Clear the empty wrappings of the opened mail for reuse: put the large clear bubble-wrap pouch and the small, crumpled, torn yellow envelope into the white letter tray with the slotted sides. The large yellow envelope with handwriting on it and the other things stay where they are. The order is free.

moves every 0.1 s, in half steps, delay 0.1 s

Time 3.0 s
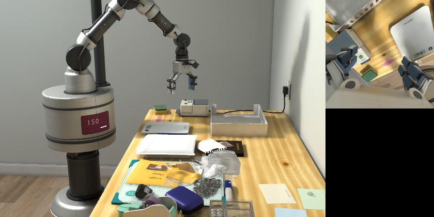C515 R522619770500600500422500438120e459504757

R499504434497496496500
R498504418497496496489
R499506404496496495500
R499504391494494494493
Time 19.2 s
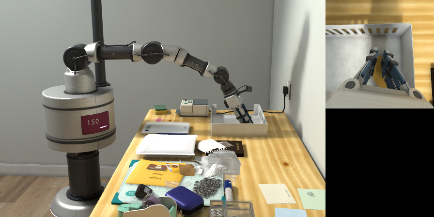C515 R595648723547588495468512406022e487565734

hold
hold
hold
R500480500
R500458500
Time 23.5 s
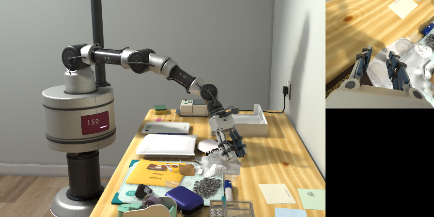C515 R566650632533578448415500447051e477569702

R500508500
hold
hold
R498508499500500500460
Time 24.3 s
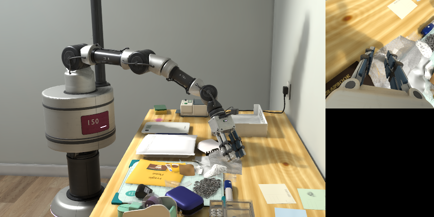C515 R566650632533578447416499447033e477570702

R493512496503500499490
R490512497502500501490
R490512497502500501490
R490512497502500501490
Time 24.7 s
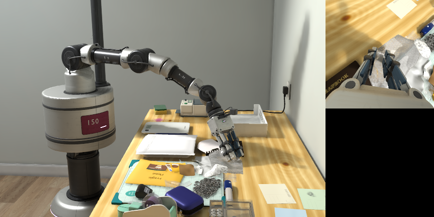C515 R565650631534578447416500446025e477569701

R490512497502502501490
R494512499502500501490
R497514501502500501492
R497510501500500500494
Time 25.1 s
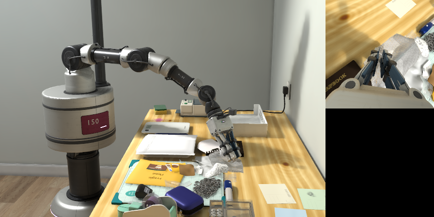C515 R564650630534578447416500446009e477567701

R499502502
R499490502
R501474503
R501456503
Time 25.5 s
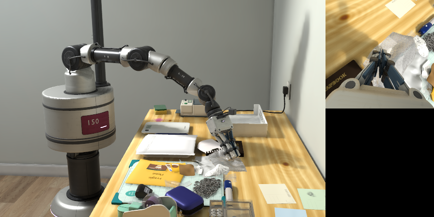C515 R564649630533578447416500446004e477566701

R502442508
R502436513
R503434515
R502438513
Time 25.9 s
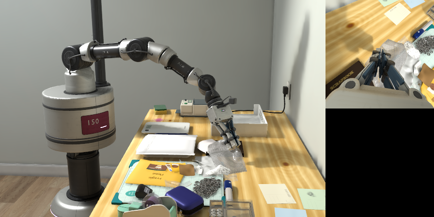C515 R564638632534578447416500446004e476557702

R503446511
R502454510
R501472507
hold
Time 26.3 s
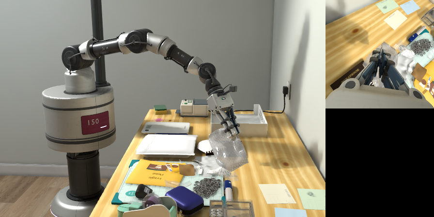C515 R564627635534578447416500446004e475548704

hold
hold
hold
hold
R501478507
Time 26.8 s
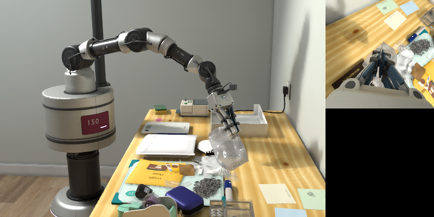C515 R564627635533578447416500446004e475547704

R501454514
R503428524
R504422531503500499500
R508414545504498500500
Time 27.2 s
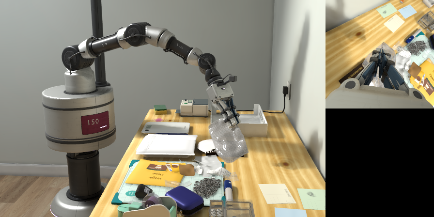C515 R565617638534578447416500446004e474541706

R513410561507498499500
R519420580509496500500
R523438594512496499500
R528462605512496499500
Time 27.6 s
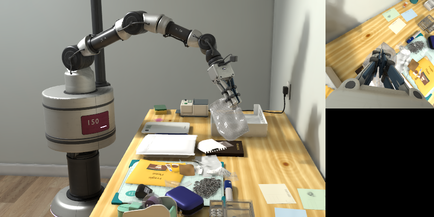C515 R567600651535580452417503445004e472529712

R530478613513496498500
R533492617513496498500
R531498616513496498500
R531502616512496499500
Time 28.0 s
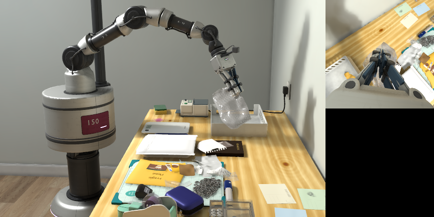C515 R573596673538583459418509443004e472524721

R533502617513494498500
R533502617513494498500
R530500613513494498500
R531500616513496498500
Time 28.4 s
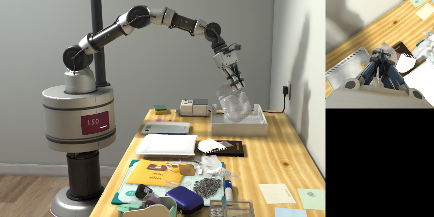C515 R579596697540586468420515441004e474524730

R532502614513496498500
R529512615513496498500
R529522613513494498500
R526540609512494499500
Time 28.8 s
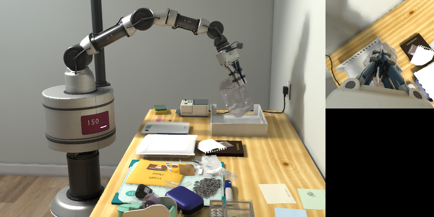C515 R585598720542588476422521441004e477527739

R523554603510496498500
R517572593508496498500
R513580586508496498500
R509590577
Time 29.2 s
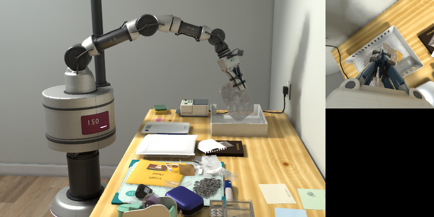C515 R589609740543588483424525440004e481534747

R510594571
R507592563
R505590555
R504582543
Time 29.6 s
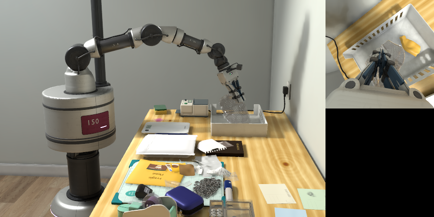C515 R591628754543589484424526440004e484546754

R505576534
R503564524
R502554517
R501542512
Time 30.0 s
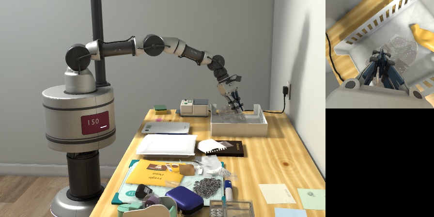C515 R591642761543589484424526440004e486559758

R500532509
R500516504
R501506503
hold
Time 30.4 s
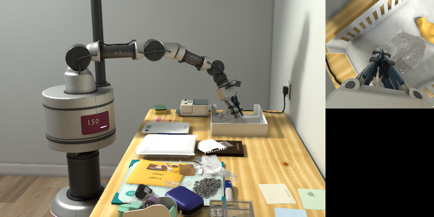C515 R591648762543589484425526440004e487565759

hold
hold
R500498500500500500528
R500496500
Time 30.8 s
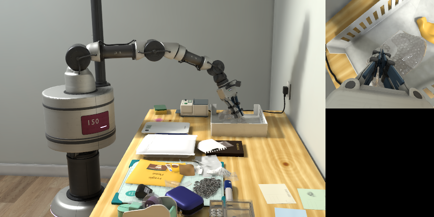C515 R592648762544589484425526440004e487565759

R500494500
R500492500
R501492498
R500488500
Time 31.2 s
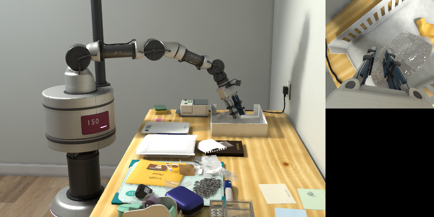C515 R592646762544589484425527440032e487564759

R500480500
R500466500
R498452499
R500436500500500500517
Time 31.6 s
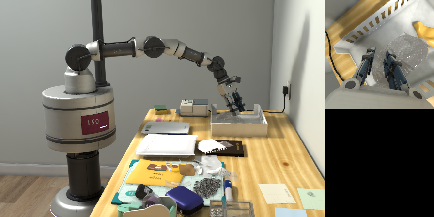C515 R592642762544589484425527440032e486561759

R496424500
R489418499500500500531
R477420497
R465428497500500500529
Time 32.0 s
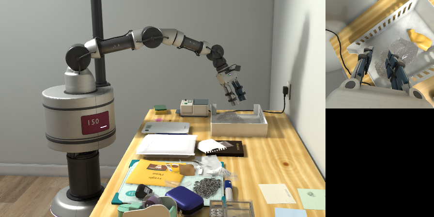C515 R590626762544588485425527440049e485549759

R459442496
R459454496499500502518
R462468496
R470478497
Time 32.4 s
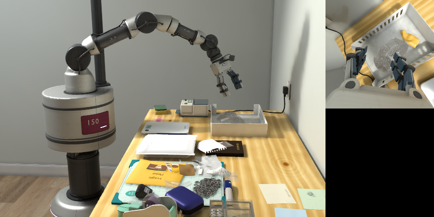C515 R582615761544588484425527440080e479532758

R482486500
hold
hold
hold
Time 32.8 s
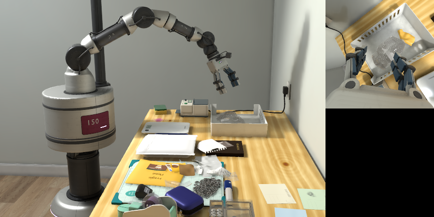C515 R579613761544589484425526440080e476526758

hold
hold
hold
hold
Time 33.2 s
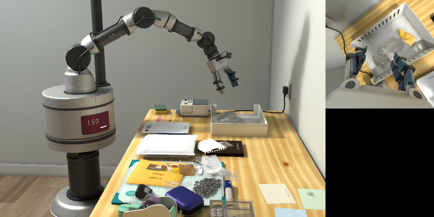C515 R579613761543589484425526440080e476526758

hold
hold
hold
hold
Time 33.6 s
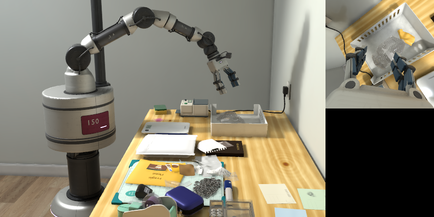C515 R579613761543589484425526440080e476526758

done
